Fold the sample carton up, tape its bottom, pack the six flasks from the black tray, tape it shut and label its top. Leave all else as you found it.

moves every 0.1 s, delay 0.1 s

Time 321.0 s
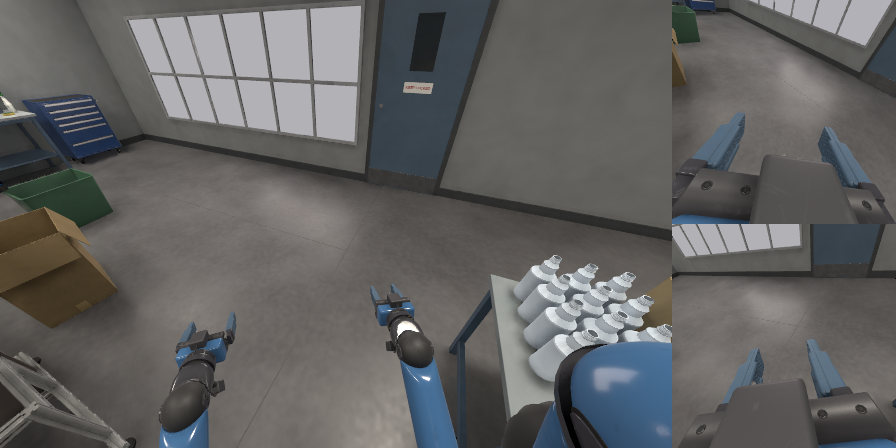C538 R536650360489534593599500512056e551656231 L412651333472534590596500529094e449656211 E488538

B544498450
B543498451
B542498452
B541498453
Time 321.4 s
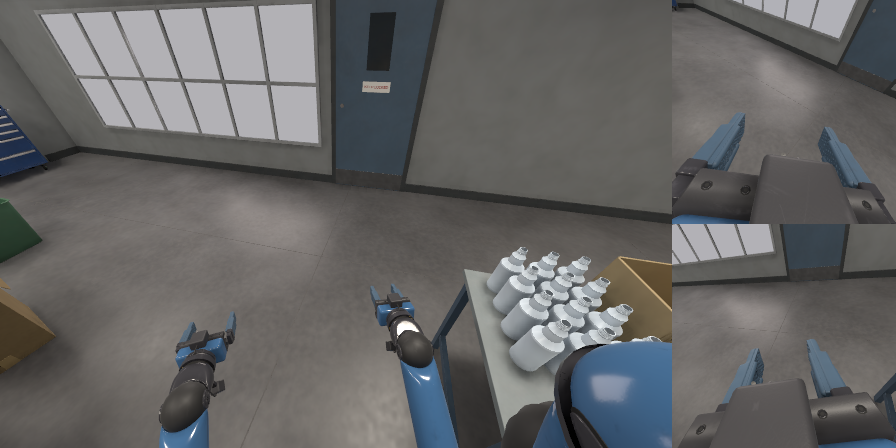C538 R535651360489534593599500512056e551656231 L412651333472534590596500529094e449656211 E488538

B540498454
B538498456
B537499457
B535499459
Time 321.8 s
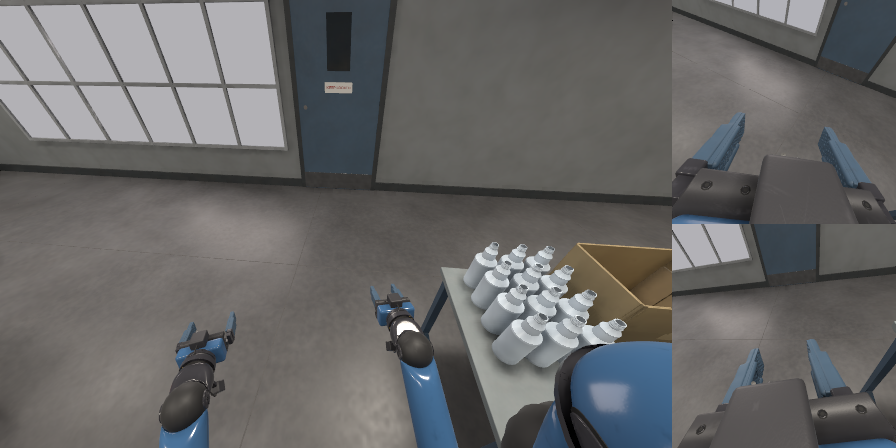C538 R536651360489534593599500512056e551656231 L412651333472534590596500529094e449656210 E488538

B534499462
B532499464
B530499465
B528499467
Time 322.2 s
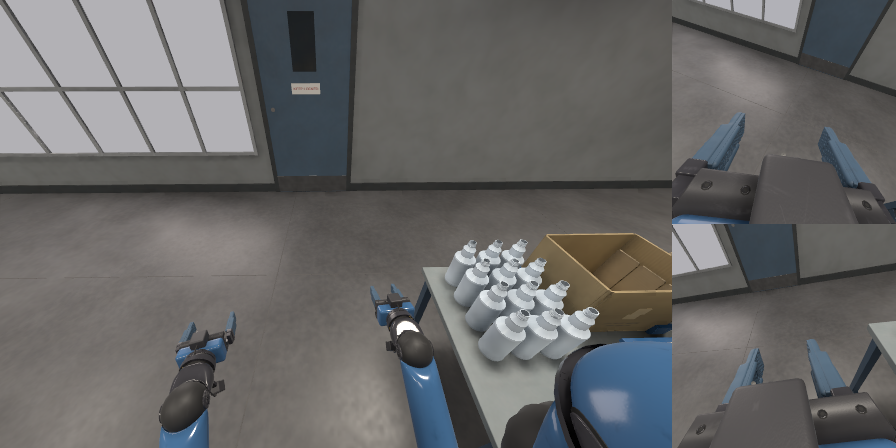C538 R536651360489534593599500512056e551656230 L412651333472534590596500529094e449656210 E488538

B527499470
B524499473
B522500475
B520500477
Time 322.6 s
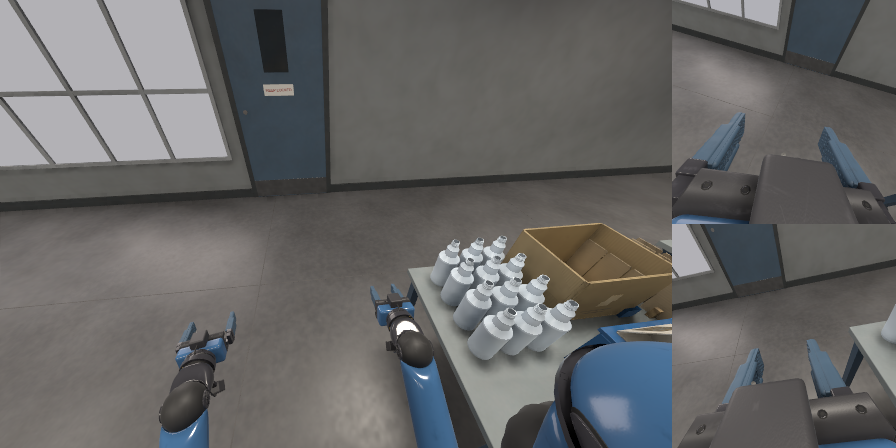C538 R535651360489534593599500512056e551656230 L412651333472534590596500529094e449656209 E488538

B517500480
B515499483
B513500485
B510500488
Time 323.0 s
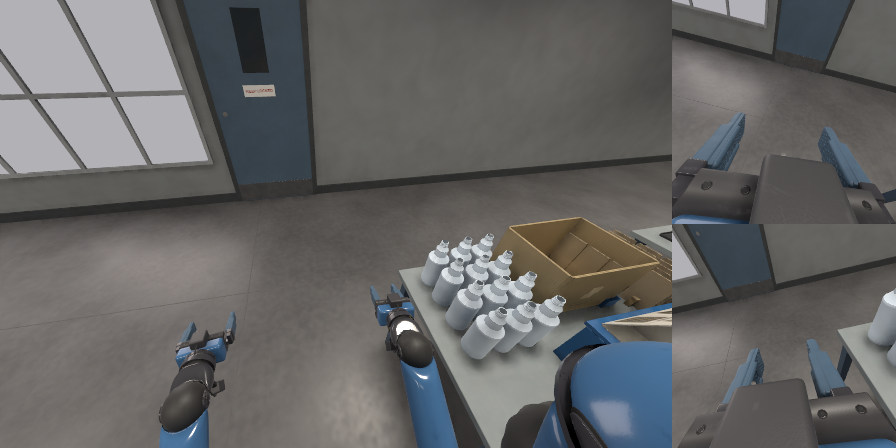C538 R535651360489534593599500512056e551656230 L412651333472534590596500529094e450656208 E488538

B508500491
B506500493
hold
B501500499
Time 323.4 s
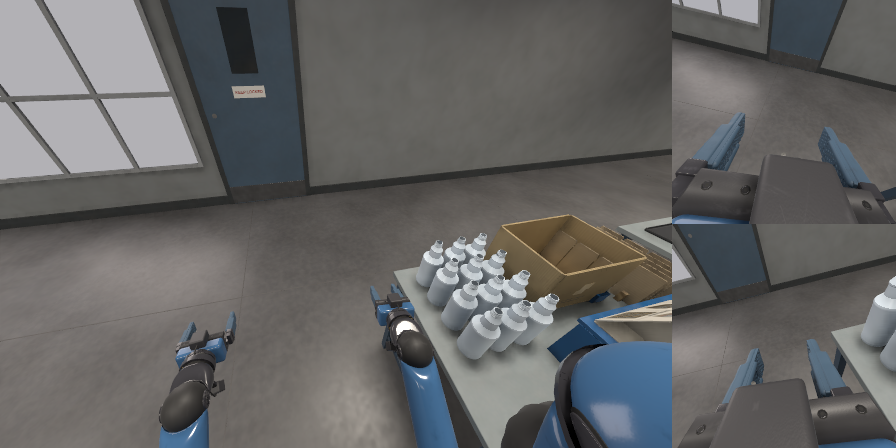C538 R535651360489534593599500512056e551656230 L412651333472534590596500529094e450656207 E488538

B502500500
B504500500
B507500500
B509500500
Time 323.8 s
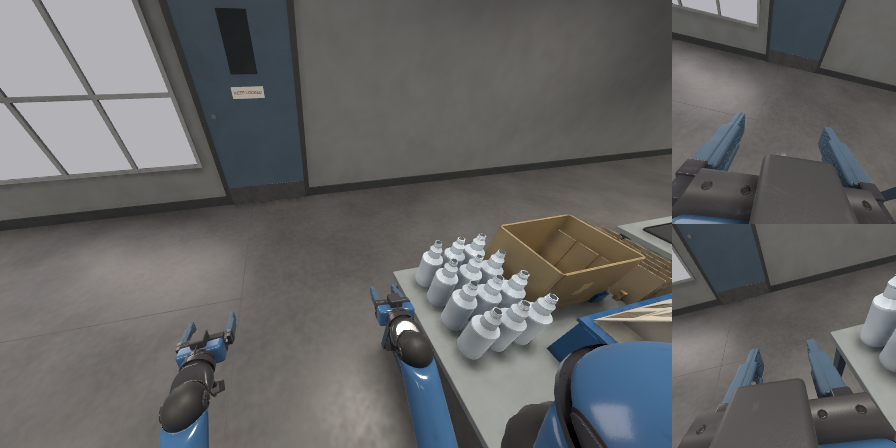C538 R535650360489534593599500512056e551656231 L412651333472534590596500529094e449656209 E488538

B511500500
B514500500
B516500500
B518500500
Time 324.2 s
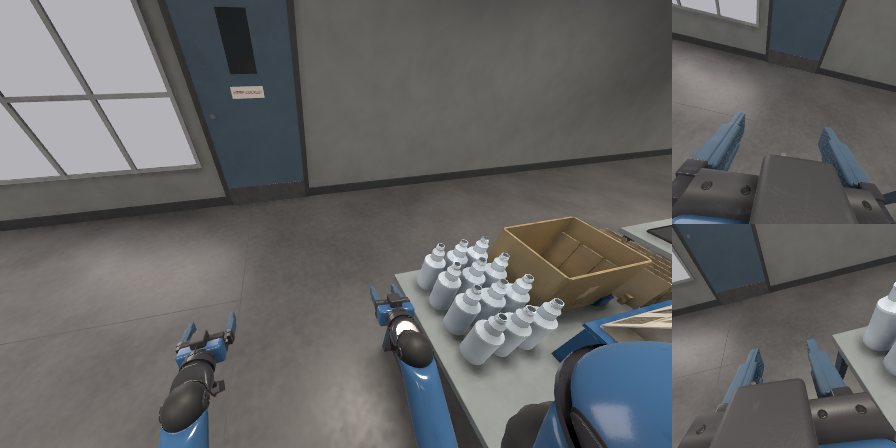C538 R535650360489534593599500512056e551656231 L412651333472534590596500529094e449656209 E488538

B520500500
B523500500
B525500500
B527500500
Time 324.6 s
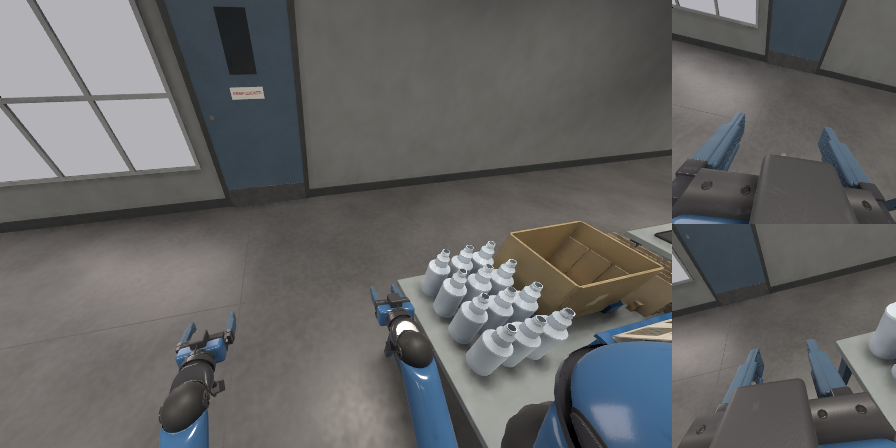C538 R535650360489534593599500512056e551656232 L412651333472534590596500529094e449656209 E488538

B528500500
B530500500
B532500500
B534500500
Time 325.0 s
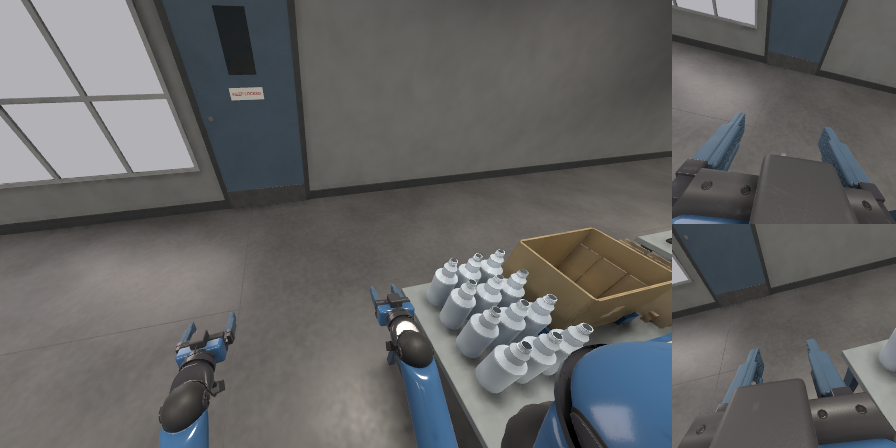C538 R535650360489534593599500512056e551656232 L412651333472534590596500529094e449656210 E488538

B536500500
B537500500
B539500500
B540500500
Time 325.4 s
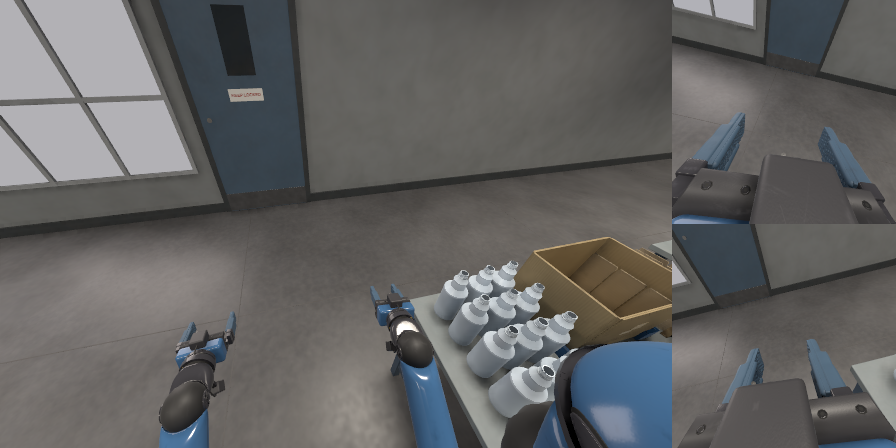C538 R535651360489534593599500512056e551656232 L412651333472534590596500529094e449656210 E488538

B541500500
B542500500
B543500500
B544500500
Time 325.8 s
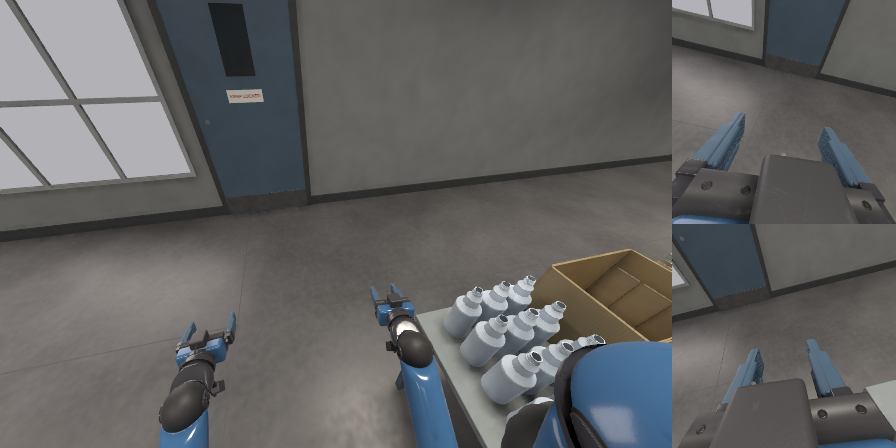C538 R535650360489534593599500512056e551656232 L412651333472534590596500529094e449656210 E488538

B545500500
B546500500
B546500500
B546500500
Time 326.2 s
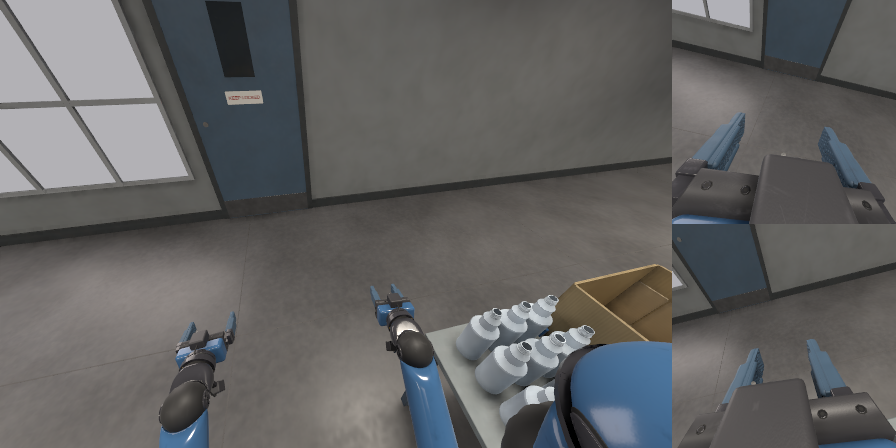C538 R535650360489534593599500512056e551656232 L412651333472534590596500529094e449656210 E488538

B546500500
B547500500
B547500499
B547500499
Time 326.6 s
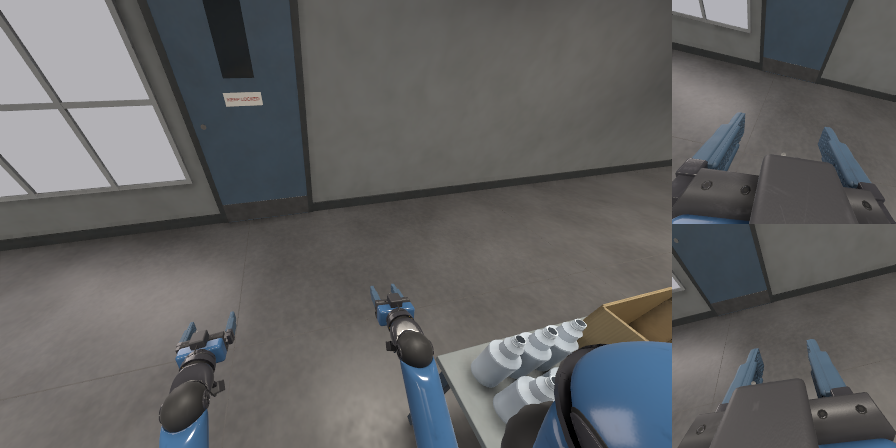C538 R535650360489534593599500512056e551656232 L412651333472534590596500529094e449656210 E488538

B547500500
B547500500
B545500500
B545500500
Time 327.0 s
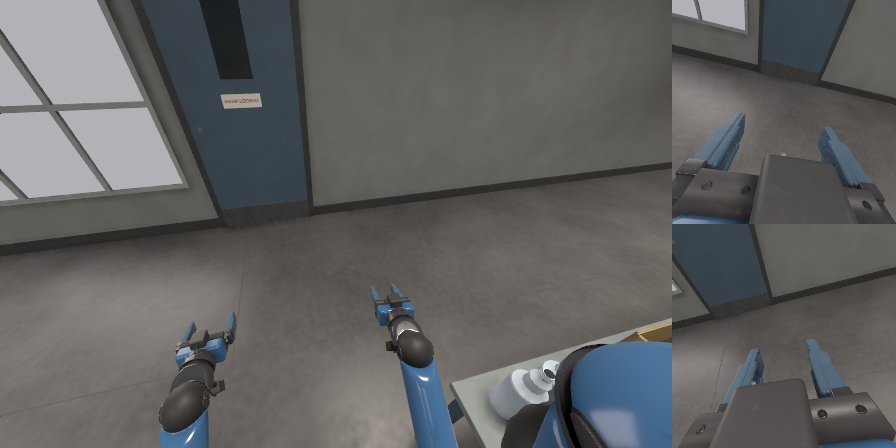C538 R535651360489534593599500512056e551656232 L412651333472534590596500529094e449656210 E488538

B545500500
B544500500
B542500500
B542500500
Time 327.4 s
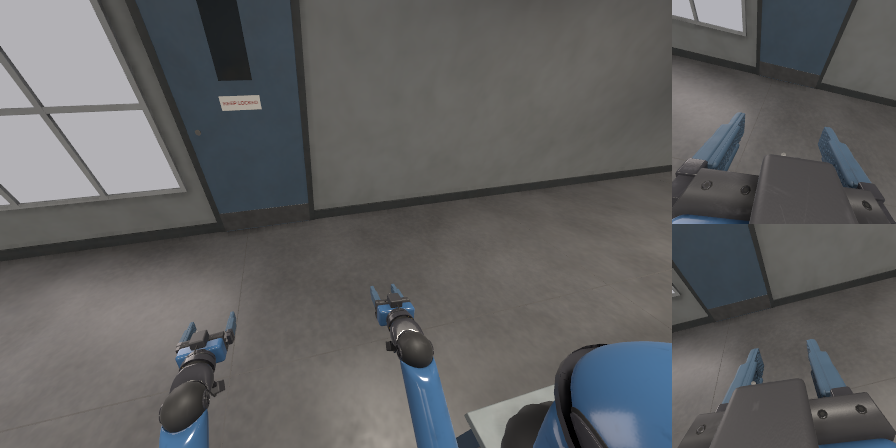C538 R535651360489534593599500512056e551656232 L412651333472534590596500529094e449656210 E488538

B541500500
B539500500
B538500500
B536500500
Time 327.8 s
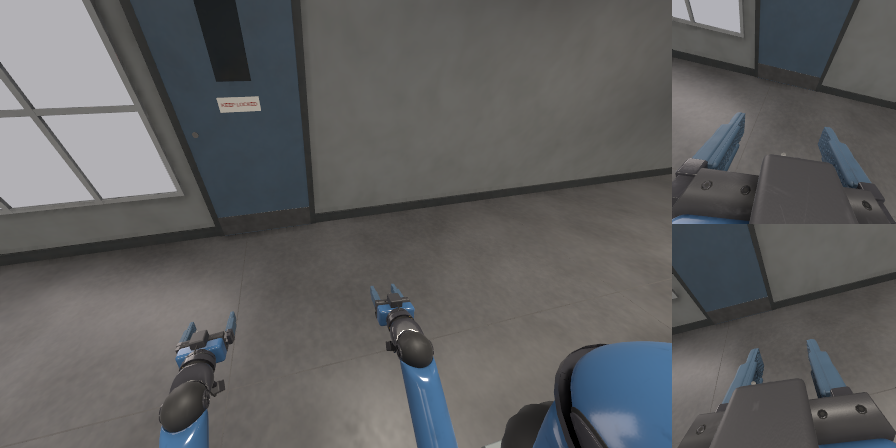C538 R535651360489534593599500512056e551656232 L412651333472534590596500529094e449656209 E488538

B535500500
B533500500
B532500500
B529500500
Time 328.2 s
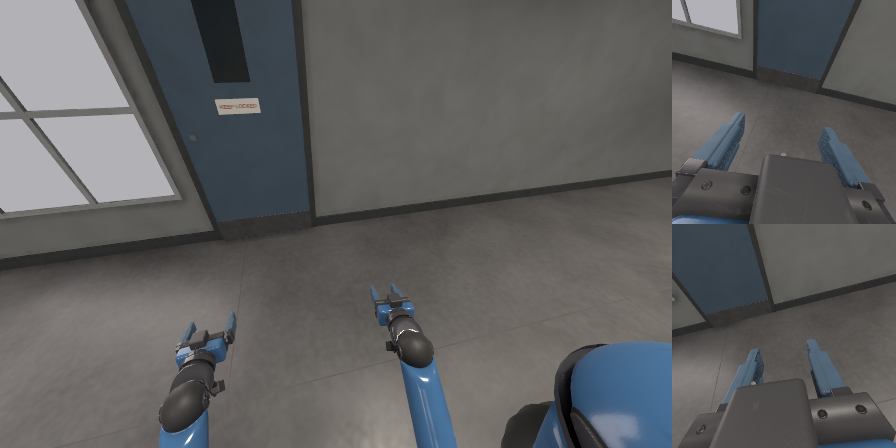C538 R535651360489534593599500512056e551656231 L412651333472534590596500529094e449656209 E488538

B528500500
B526500500
B524500500
B521500500
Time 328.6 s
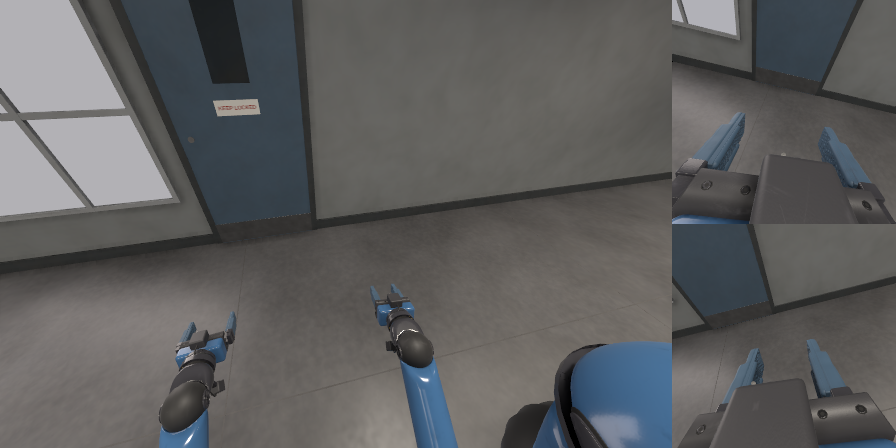C538 R535651360489534593599500512056e551656231 L412651333472534590596500529094e449656209 E488538

B519500500
B517500500
B515500500
B513500500
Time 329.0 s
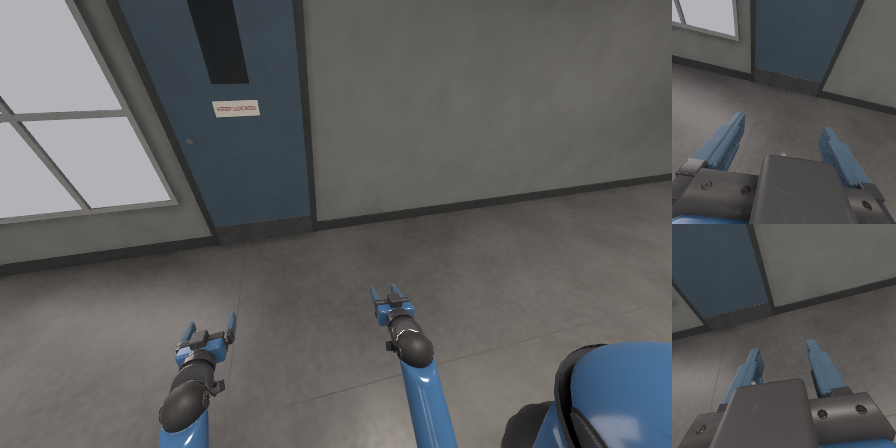C538 R535651360489534593599500512056e551656230 L412651333472534590596500529094e450656208 E488538

B510500500
B508500500
B506500500
hold
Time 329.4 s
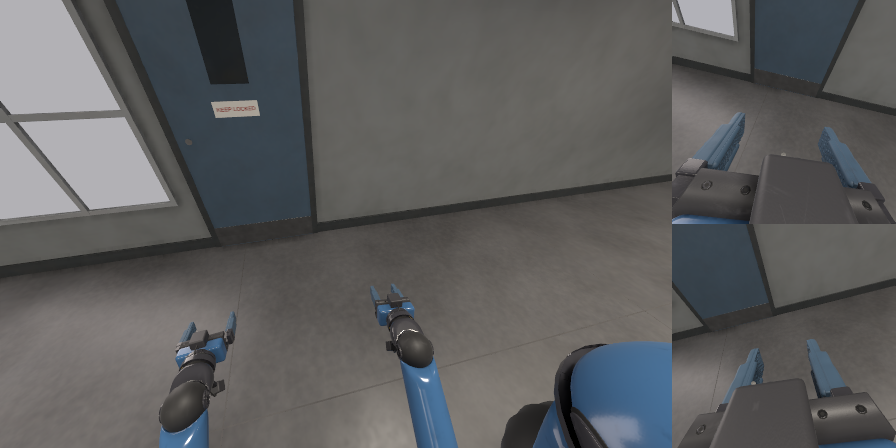C538 R535651360489534593599500512056e551656230 L412651333472534590596500529094e450656208 E488538

B501500499
B502500498
B504500495
B507500492
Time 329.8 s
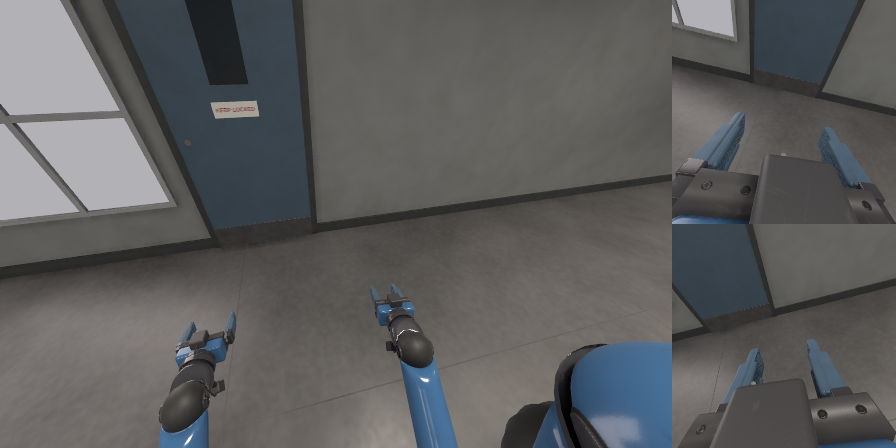C538 R535650360489534593599500512056e551656230 L412651333472534590596500529094e450656209 E488538

B509500490
B512499487
B514499484
B516500481
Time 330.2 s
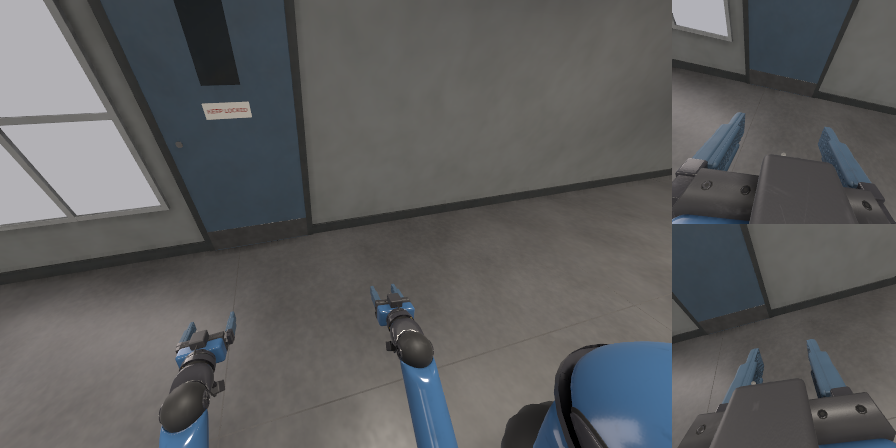C538 R536650360489534593599500512056e551656230 L412651333472534590596500529094e450656209 E488538

B518500479
B521500476
B523499473
B525499471
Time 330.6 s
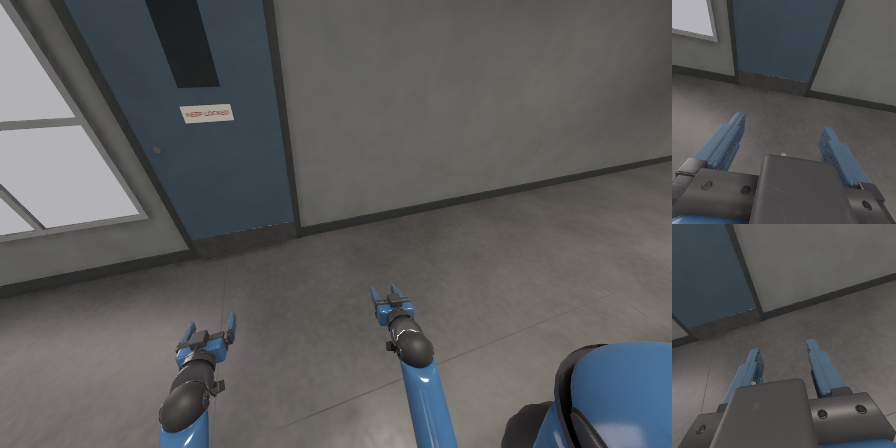C538 R535650360489534593599500512056e551656231 L412651333472534590596500529094e449656210 E488538

B528499469
B529499467
B531499464
B533499462
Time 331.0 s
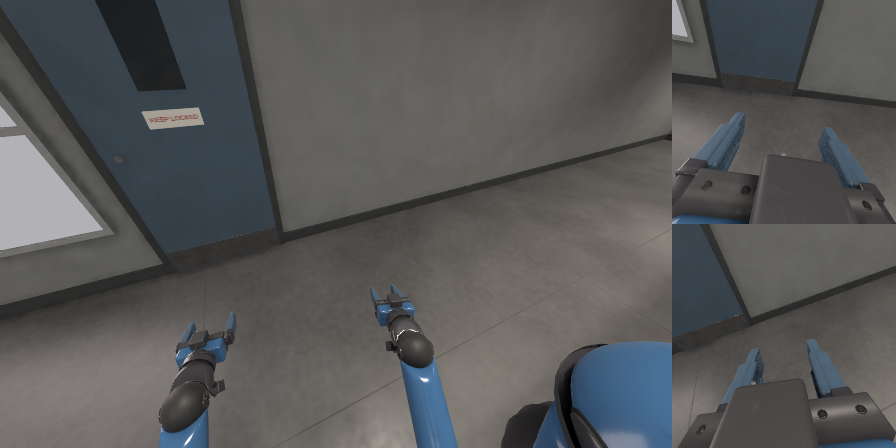C538 R535651360489534593599500512056e551656231 L412651333472534590596500529094e449656210 E488538

B534499460
B536499458
B538499457
B539498455
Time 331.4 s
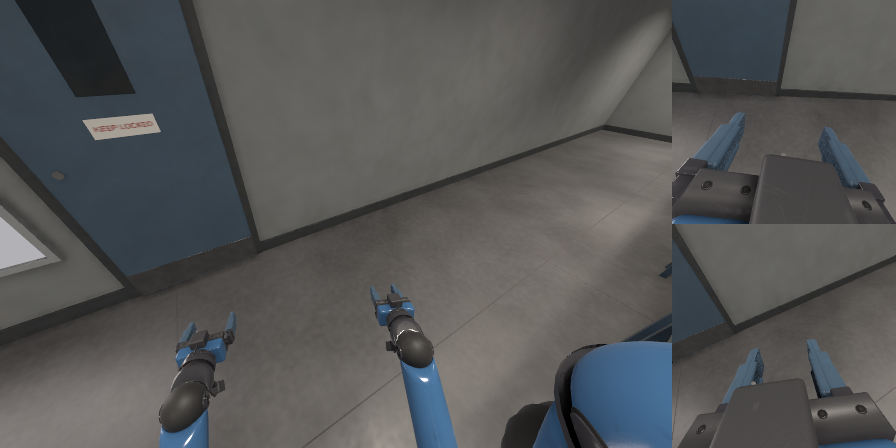C538 R535650360489534593599500512056e551656231 L412651333472534590596500529094e449656211 E488538

B540498453
B542498452
B543498451
B543498450
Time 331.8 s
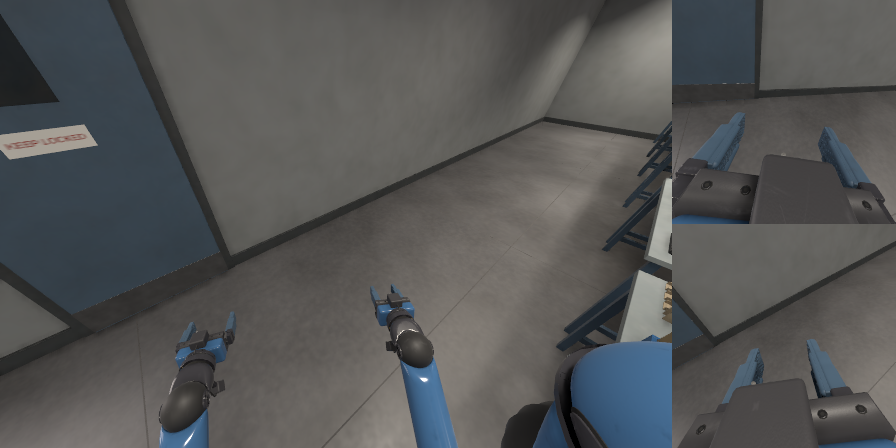C538 R535650360489534593599500512056e551656231 L412651333472534590596500529094e449656211 E488538

B544498449
B545498448
B546498447
B546498447
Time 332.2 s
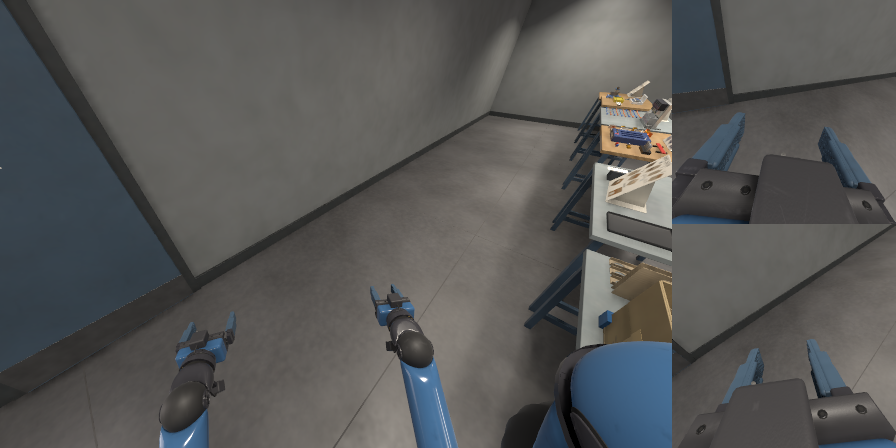C538 R536650360489534593599500512056e551656231 L412651333472534590596500529094e449656211 E488538

B547497446
B547497446
B547498446
B546498446
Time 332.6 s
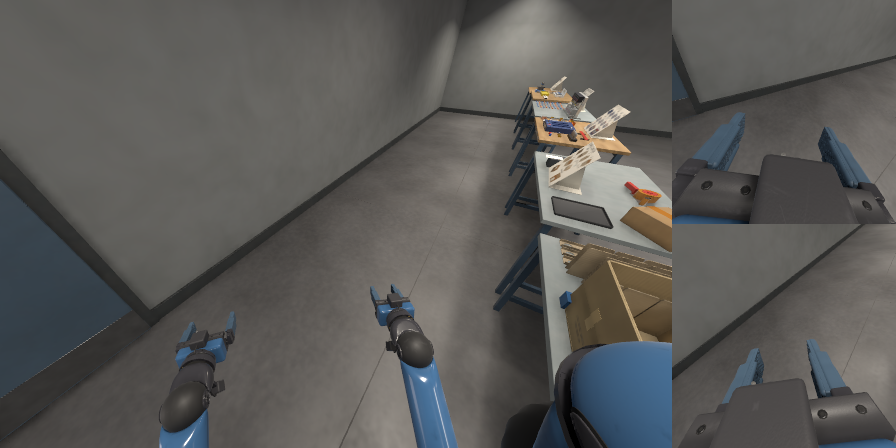C538 R535651360489534593599500512056e551656231 L412651333472534590596500529094e449656211 E488538

B546498446
B546498447
B546498448
B545497448
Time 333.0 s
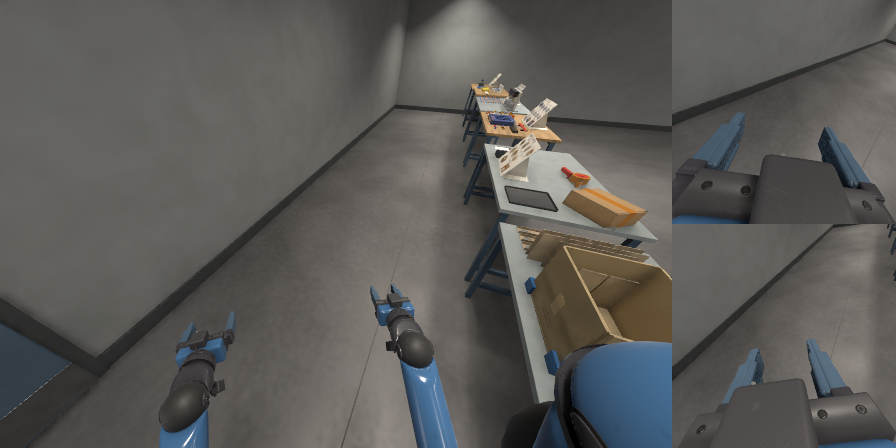C538 R536650360489534593599500512056e551656231 L412651333472534590596500529094e449656211 E488538

B544497449
B543498450
B543499451
B541498452
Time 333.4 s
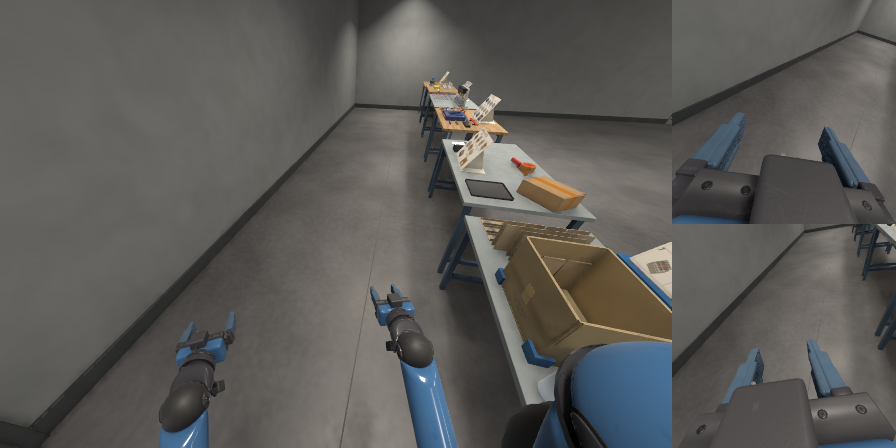C538 R535651360489534593599500512056e551656231 L412651333472534590596500529094e449656211 E488538

B540498453
B539498455
B538499457
B536499459
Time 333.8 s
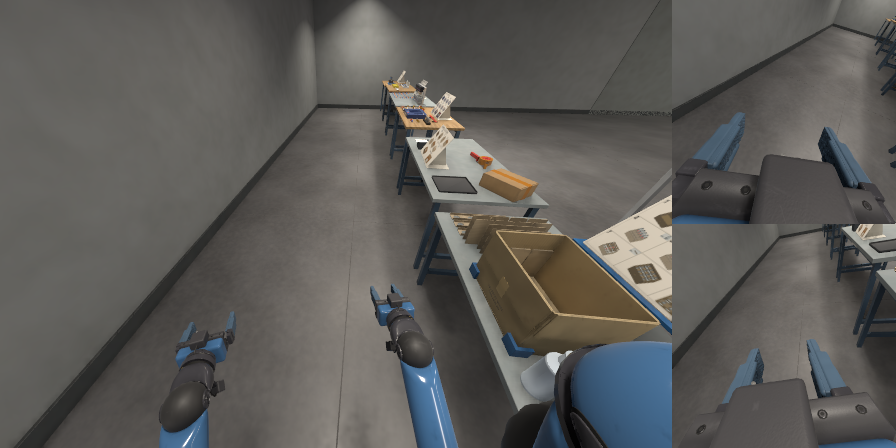C538 R535651360489534593599500512056e551656231 L412651333472534590596500529094e449656210 E488538

B534499460
B533499462
B531499465
B528499467
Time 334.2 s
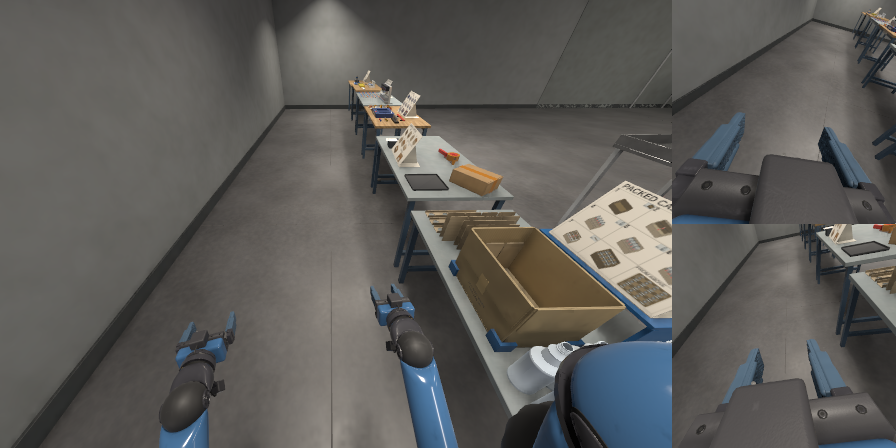C538 R535651360489534593599500512056e551656231 L412651333472534590596500529094e449656210 E488538

B527499469
B525499471
B523499474
B520500476
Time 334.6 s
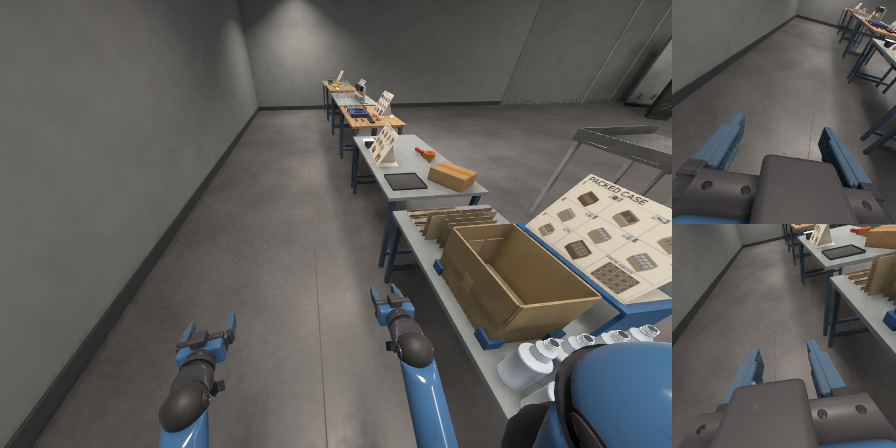C538 R535651360489534593599500512056e551656230 L412651333472534590596500529094e449656209 E488538

B518500479
B516500482
B514500484
B511500487
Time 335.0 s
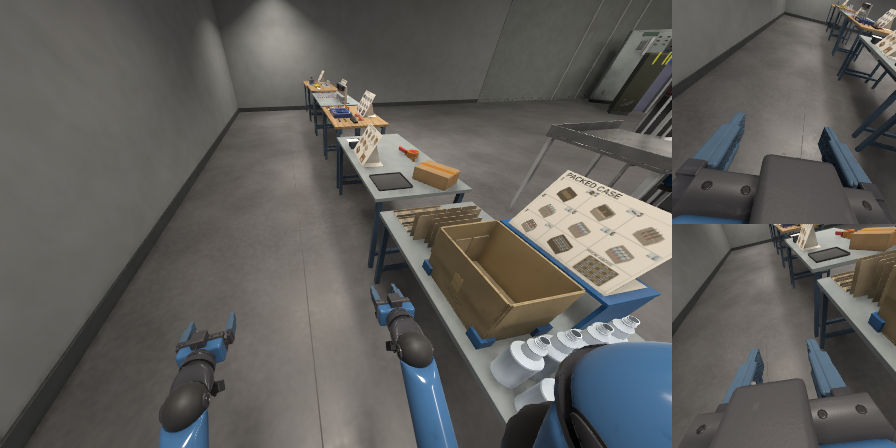C538 R535651360489534593599500512056e551656230 L412651333472534590596500529094e449656208 E488538

B509500490
B506500493
B504500495
hold
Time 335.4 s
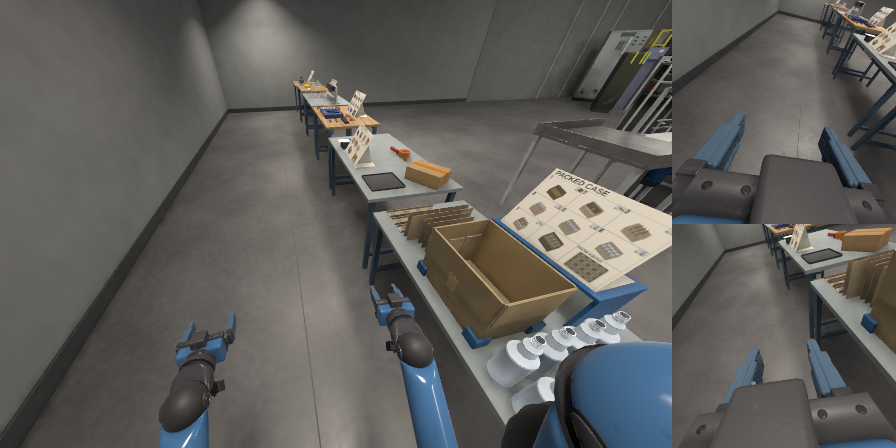C538 R535651360489534593599500512056e551656229 L412651333472534590596500529094e450656207 E488538

hold
B502500500
B504500500
B506500500
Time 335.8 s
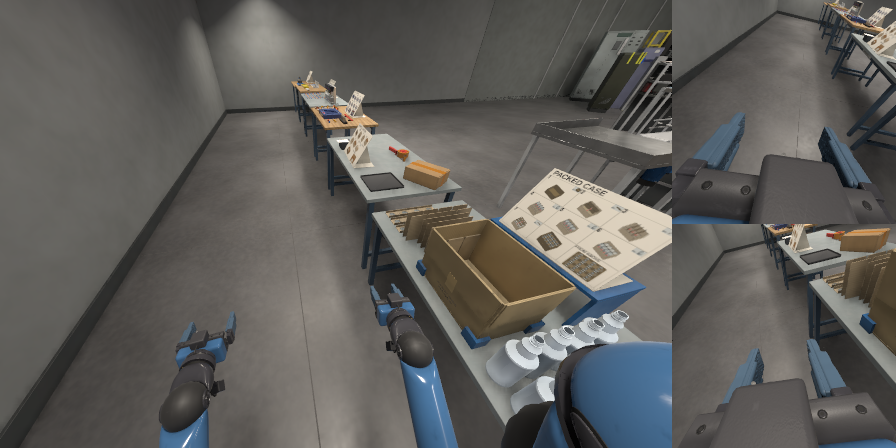C538 R535650360489534593599500512056e551656231 L412651333472534590596500529094e450656208 E488538

B507500500
B509500500
B510500500
B512500500
